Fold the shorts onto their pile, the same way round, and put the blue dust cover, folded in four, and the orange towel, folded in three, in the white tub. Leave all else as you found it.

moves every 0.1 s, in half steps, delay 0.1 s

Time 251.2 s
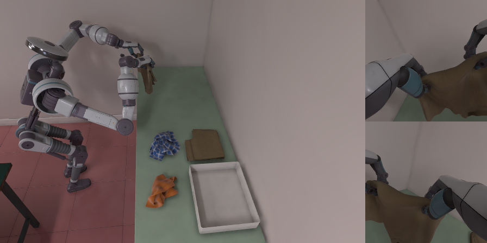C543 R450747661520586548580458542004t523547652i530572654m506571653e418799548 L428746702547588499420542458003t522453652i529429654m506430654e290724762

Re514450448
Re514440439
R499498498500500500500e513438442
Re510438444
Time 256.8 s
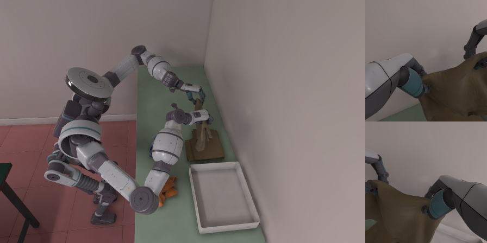C543 R549747512535586537590458512004t522547652i530572654m506571653e472757388 L543746558543588483410542489003t523453652i529429654m506430654e436723664

hold
hold
hold
hold
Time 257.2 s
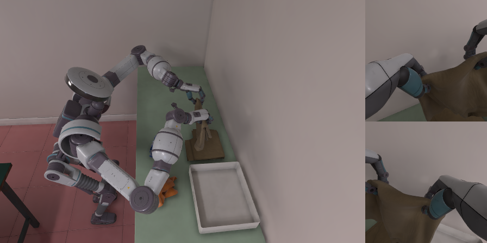C543 R549747513536586537590458512004t522547652i530572654m506571653e472757388 L543746558544588483410542488003t523453652i529429654m506430654e435723664

hold
hold
hold
hold
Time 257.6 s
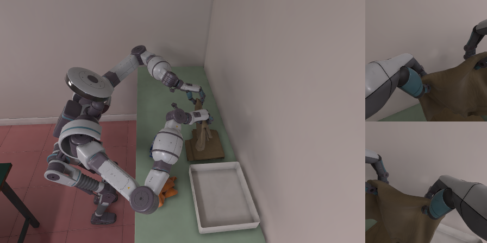C543 R549747513536586537590458512004t522547652i530572654m506571653e472757388 L543746558544588483410542488003t523453652i529429654m506430654e435723664

hold
hold
hold
hold
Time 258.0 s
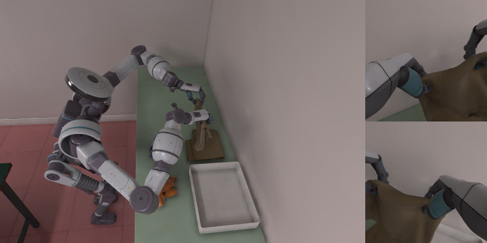C543 R549747513535586537590458512004t522547652i530572654m506571653e472757388 L543746558544588483410542488003t523453652i529429654m506430654e435723664

hold
hold
hold
hold
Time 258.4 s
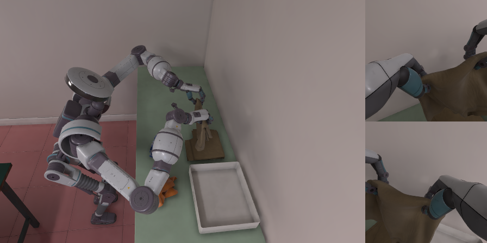C543 R549747513536586537590458512004t522547652i530572654m506571653e472757388 L543746558544588483410542488003t523453652i529429654m506430654e435723664

hold
hold
hold
hold
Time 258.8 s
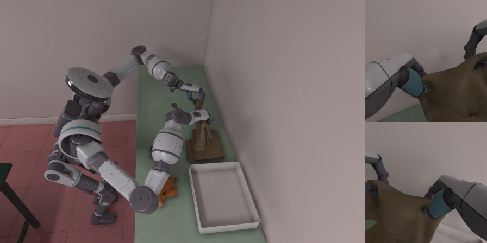C543 R549747513536586537590458512004t522547652i530572654m506571653e472757388 L543746558544588483410542488003t523453652i529429654m506430654e435723664

hold
hold
hold
hold
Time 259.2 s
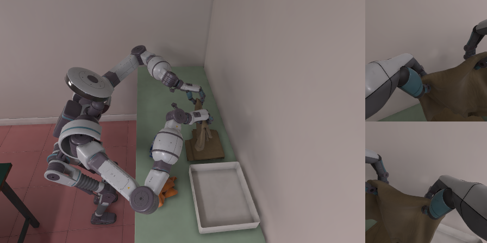C543 R549747513536586537590458512004t522547652i530572654m506571653e472757388 L543746558544588483410542488003t523453652i529429654m506430654e435723664

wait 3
R493500504 L493502504
R486504507499500503500 L486504507499500503500
R479506511498500505500 L479506513498500505500
R474506515499500507500 L474506515499500507500
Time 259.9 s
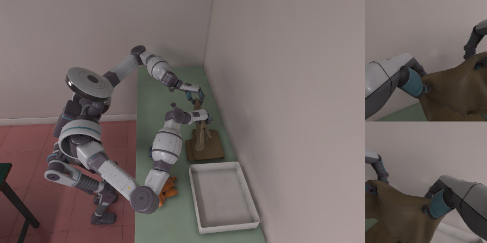C543 R547748514534586537590459512004t522547652i530572654m506571653e472757388 L541747559542589482409541488003t523453652i529429654m506430654e434724665

R471510517500500509500 L471510517500500509500
R470514515500500509500 L471514517500500509500
R471518513498500510500 L470518515500500509500
R472518512498500510500 L473518513498500510500
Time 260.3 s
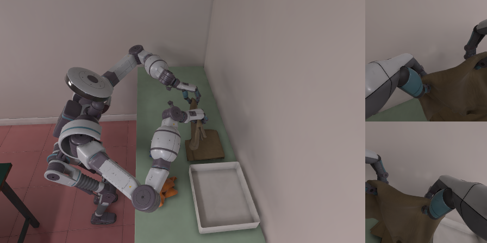C543 R541751517529588537593465512004t522547652i530572654m506571653e474758390 L535749563537591482407536488003t523453652i529429654m506430654e430725668

R476518510497500508500 L475518513498500510500e481500512
R478520509497500508500 L476520510500500509500e483498511
R479522508500500509500 L479522506500500509500
R480524505500500509500 L482524505498500510500
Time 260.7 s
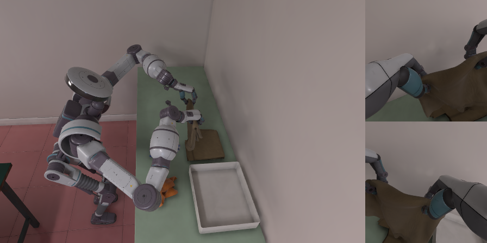C543 R535755519524590535595471512004t522547652i530572654m506571653e475758391 L529754565531593482405529488003t523453652i529429654m506430654e426726670

R483524502498500510500 L485524501498502510500
R487524500498500510500e499498498 L485524501498502510500
R487528500499500512500 L487528500499500512500
R487530497499500512500 L488532499499500512500
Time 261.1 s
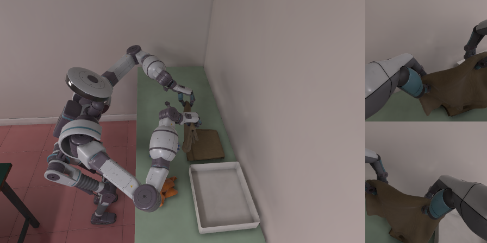C543 R532761520517592535597477512004t522547652i530572654m506571653e475759391 L526760566524595480403522488003t523453652i529429654m506430654e425727672

R492532497499500512500 L490532498499500512500e504502498
R495534498498500510500 L493534499499500512500e502498499
R502532499498500510500 L502530499498500510500
R510528502498500510500 L509530500500500509500
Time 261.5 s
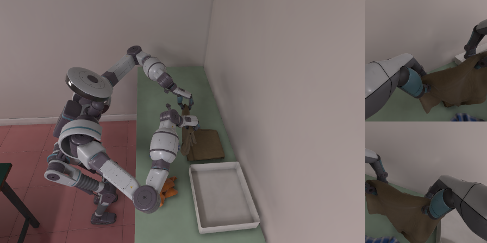C543 R529769519510593534598485512004t522547652i530572654m506571653e474761391 L524767565516596479402514488003t523453652i529429654m506430654e426728671

R518526504500500509500 L520528504499500507500
R524526504499500507500 L525526505499500507500
R529526504499500507500 L527524504497500508500
R529526504499500507500 L529524504499500507500
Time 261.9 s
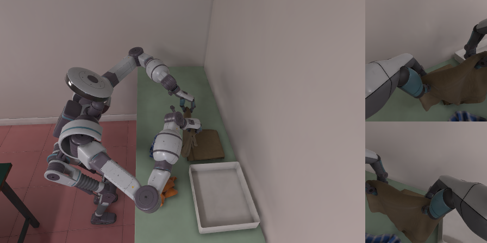C543 R534775520504594533599492512004t522547652i530572654m506571653e475764392 L528773566511597479401508488003t523453652i529429654m506430654e428730670

R526526503499500507500 L526526503499500507500
R523526502499500507500 L524526504499500507500
R521526503498500505500e505502506 L522528504498500505500
R522526504498500505500 L521528503500500504500e515504490
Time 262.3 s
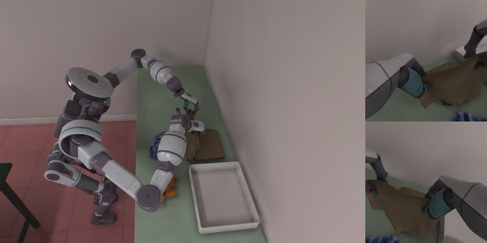C543 R539781521498594533599498512004t522547652i530572654m506571653e477766395 L533779567505597478401502488003t523453652i529429654m506430654e432733668

R524526504500500504500 L521528503500498504500e515502490
R523526502501500506500 L523524502498498505500e515504490
R525526501499500507500 L524526504498500505500
R524524504498500505500 L526524503498500505500
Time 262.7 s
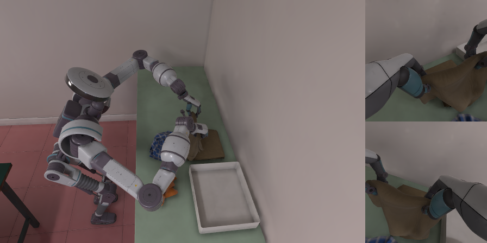C543 R544787521494594532599502513004t522547652i530572654m506571653e478767397 L538785567501597477401498487003t523453652i529429654m506430654e436734666

R525524505500500504500 L527524504500500504500
R527522504500502504500 L527522504500500504500
R528522502500500504500 L526522503500500504500
R528520502500500504500 L526522503498500505500
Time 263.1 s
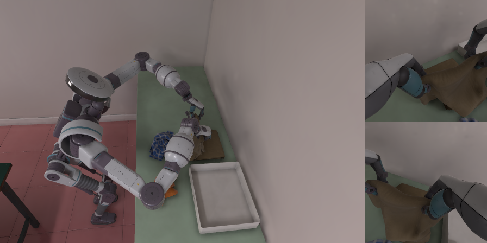C543 R549792522490594532599506512004t522547652i530572654m506571653e480769400 L544790568497597477401494488003t523453652i529429654m506430654e439736664

R527518504500500504500 L527518504498500505500
R524516504500500504500 L525514505500500504500e516502487
R519512502 L519512502e514496488
R513508500498500501500 L513508500501500502500
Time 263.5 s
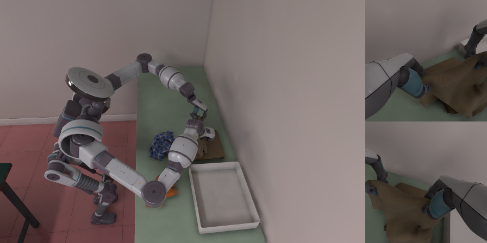C543 R555796523487594532599510513004t522547652i530572654m506571653e482771403 L549794569493597476401490488003t523453652i529429654m506430654e443738661

R505504502 L507504501
hold
hold
hold
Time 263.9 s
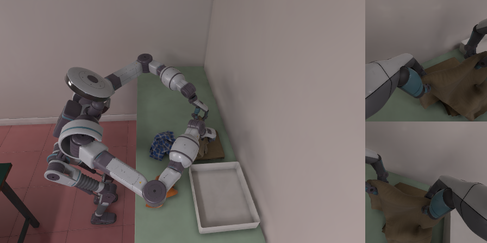C543 R556797523486594531599510513004t522547652i530572654m506571653e482771405 L550795569493597477401489488003t523453652i529429654m506430654e445738660

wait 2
R500498500501500502500 L498498501
R495496498500500504500 L495496498499500503500
R489492496498500505500 L490492498498500505500
R483488497500502509500 L483488497498500510500
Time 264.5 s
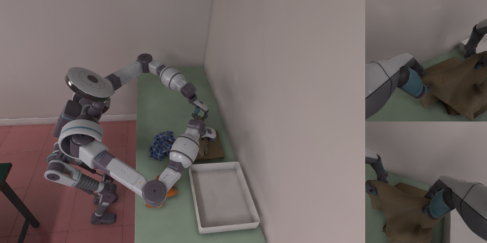C543 R556796523485594531599511513004t522547652i530572654m506571653e482771405 L550795569492597476401489488003t523453652i529429654m506430654e444737660

R478488496499502512500 L479488497499500512500
R473492496497500513500 L473492496499500512500
R470496495498500514500 L469496496497500513500
R466504495500500513500 L466502495497500513500
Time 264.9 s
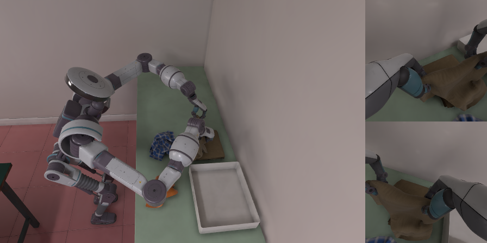C543 R551794522479593530598519512004t522547652i530572654m506571653e482770404 L545793568485596475402482488003t523453652i529429654m506430654e444736660

R466508495499500512500e495498489 L466508495499500512500
R477516498497500508500e497498495 L478514496500500509500e498498501
R493520499498500505500 L493520499499500507500e502502499
R507526501 L507524501e505506497
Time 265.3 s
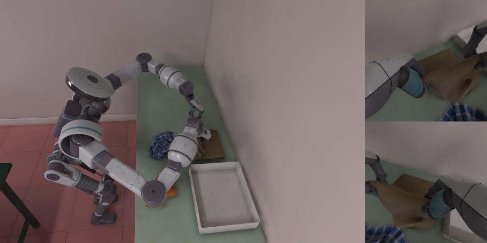C543 R544796521472591530596526511004t522547652i530572654m506571653e482769403 L538794567478594474404474488003t523453652i529429654m506430654e443737661

R519526502 L517528503
R524520504 L524520504
R527514504 L527514504
R531510504 L531510504
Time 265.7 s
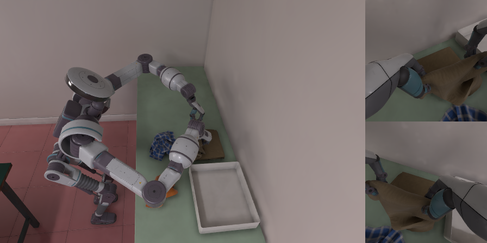C543 R547801521470591529595528511004t522547652i530572654m506571653e482772404 L541799567476594474405472488003t523453652i529429654m506430654e445738659

R534508505 L535510503
R538508504 L538508504
R538508504 L538508505
R536508504 L536510504e515502486
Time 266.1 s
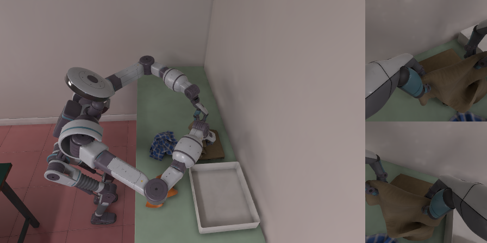C543 R554803522470591529595528511004t522547652i530572654m506571653e484772408 L549801568476593474405472488003t523453652i529429654m506430654e449740656

R534510505e509498518 L534510505e517500485
R532512506e508494516 L532510506e514504484
R531508504 L533510504e516504483
R530516503 L529520504
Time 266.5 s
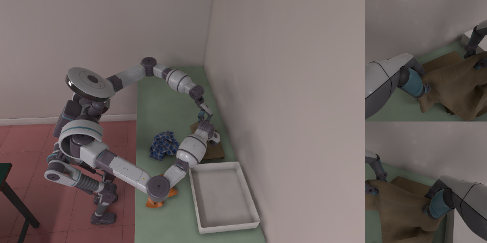C543 R562805523470591529595528511004t522547652i530572654m506571653e486772413 L556803569476593474405472488003t523453652i529429654m506430654e453741652

R533514504 L533514504
R530520505 L530518503
R531516504 L530516505
R529514504 L527514504
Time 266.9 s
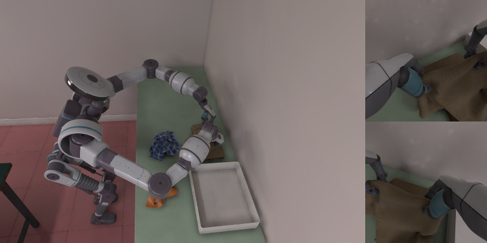C543 R569809524470591529595528511004t522547652i530572654m506571653e488773417 L563807570475593474405472488003t523453652i529429654m506430654e456743649

R522512504 L524512504
R517510503 L519510502
R513508500 L512508501
L506504499
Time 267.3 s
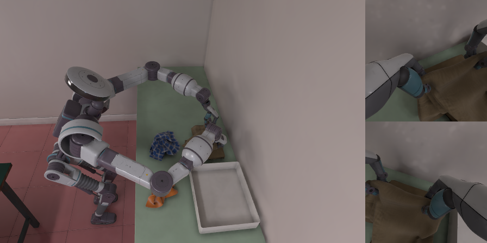C543 R574812525470591529595528511004t522547652i530572654m506571653e489774420 L568810571475593474405472488003t523453652i529429654m506430654e459746646

L502500499501500497500
L500498500
R500500500
hold
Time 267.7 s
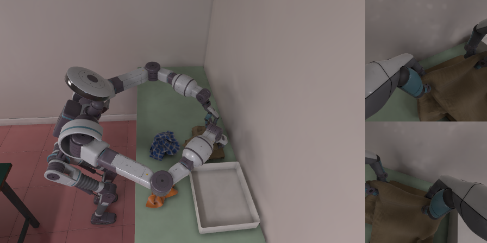C543 R575812525470591529595528511004t522547652i530572654m506571653e489774421 L569811571476594474405473488003t523453652i529429654m506430654e459746645

hold
R503500501 L503500501
R507502501 L507502501499500503500
R510506502501500502500 L509506500
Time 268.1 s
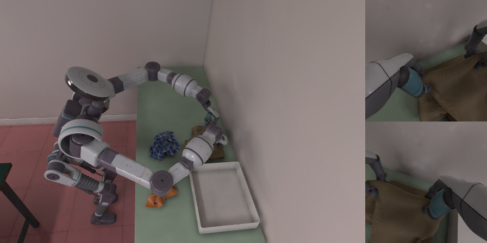C543 R575812525470591529595528511004t522547652i530572654m506571653e489774421 L569811571477594474405473488003t523453652i529429654m506430654e459746645

R510508502 L509508500
R510506502 L510506502
R509504500 L510506502
R507506501500498500500 L510506502e509496491
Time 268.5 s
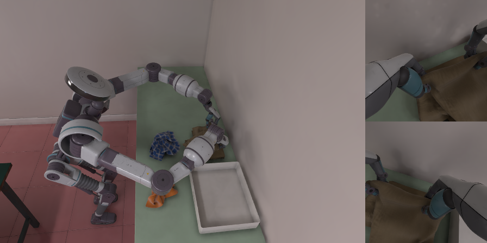C543 R577814525469590530595529511004t522547652i530572654m506571653e490775423 L571812571475593474405472488003t523453652i529429654m506430654e461747644

R508508503 L510508502
R510508502 L510506502501500502500
R510504502501500502500 L507506501
R507506501 L507508501
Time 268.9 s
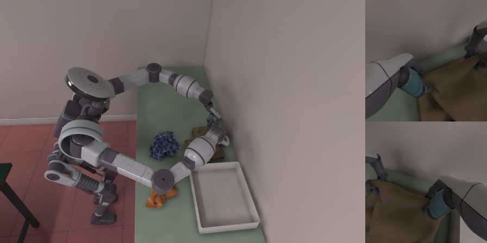C543 R579815525469590529595529512004t522547652i530572654m506571653e491776425 L573813572475593474405471488003t523453652i529429654m506430654e462747642

R508508503 L508508503
R510508502 L510506502498500501500
R509508500498500501500 L509508500
R507508501 L507508501501500502500
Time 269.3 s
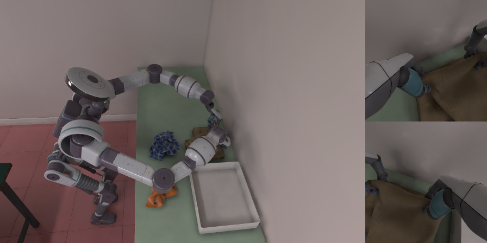C543 R581817526468590529595530512004t522547652i530572654m506571653e491776427 L575815572474593474405470488003t523453652i529429654m506430654e463748640

R507508501 L507508501
R507508501501500502500 L509508500
R507508501 L509510500
R508508503 L507508501498500501500
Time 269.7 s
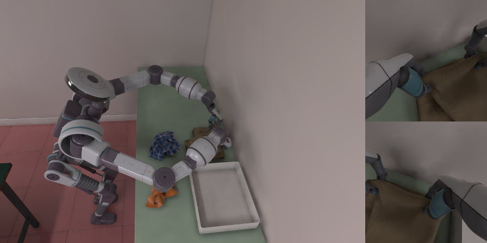C543 R583819526467590529594531512004t522547652i530572654m506571653e492776428 L577817572473593474405470488003t523453652i529429654m506430654e465749638

R508508503 L505508502
R507508501498500501500 L507508501501500502500
R506508499499500503500e504494507 L507508501
R509508500 L507508501
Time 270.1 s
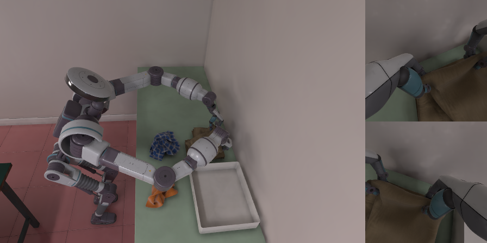C543 R584821526467590529594531512004t522547652i530572654m506571653e492777430 L578819572472592474406469488003t523453652i529429654m506430654e466751637

R509510500 L507510501499500503500
R505510502 L507510501
R505510502501500502500 L507510501
R505510502499500503500 L506510499
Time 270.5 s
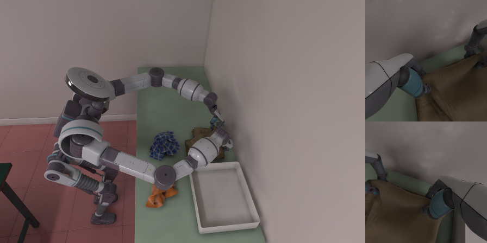C543 R586822526466589529594532512004t523547652i530572654m506571653e493777432 L580821572471592474406467488003t523453652i529429654m506430654e467752635

R505510502 L506510499
R507510501 L505510502499500503500
R506510499501500502500 L505510502
R504508500 L504508500
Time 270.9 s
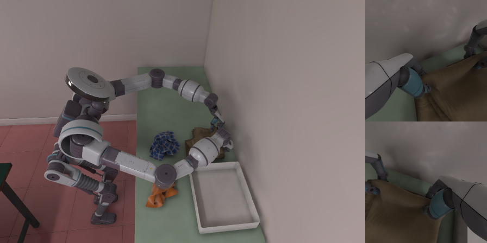C543 R587825527464589528593533512004t522547652i530572654m506571653e493777434 L581823573470592473407466489003t523453652i529429654m506430654e468754633

hold
L502500499
L500500500
hold
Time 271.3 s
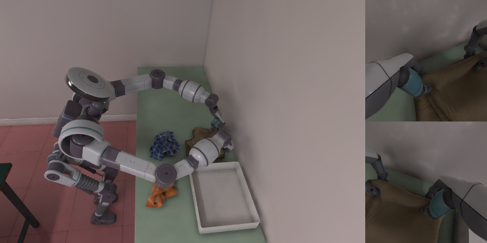C543 R587826527464589529593534512004t523547652i530572654m506571653e493778435 L582824573470592473407466489003t523453652i529429654m506430654e469754633

hold
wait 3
R502502499499502498500
Rt501517494i500490496m501495498 L502502499501500497500t501480493i500515495
R503502501500500496500t501514496i500492498m501497499 L502502499500500496500t500488496i500509497m500503499
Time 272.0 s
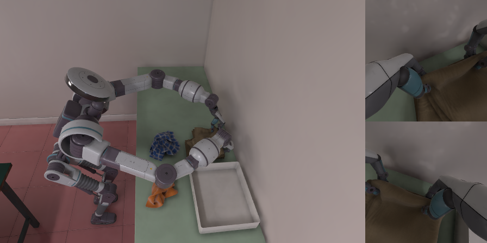C543 R587826527464589528593534512004t523547652i530572654m506571653e493778435 L582824573470592473407466489003t523453652i529429654m506430654e469754633

R503500501502500495500t500513496i500493498m500497499 L502502499500500496500t499500500i500500499m500497500
R503502501502500495500t500506498i500496499m500499500 L502502499502500495500t499505501i500497500m500496501
R502500499501500493500t499497500i500501500m500503500 L502502499501500493500t499505501i500497500m500496501e498490505
R504502500501500493500t499492500i500504500m500505500 L504502500501500493500t499507500i500495500m500495500e495492507
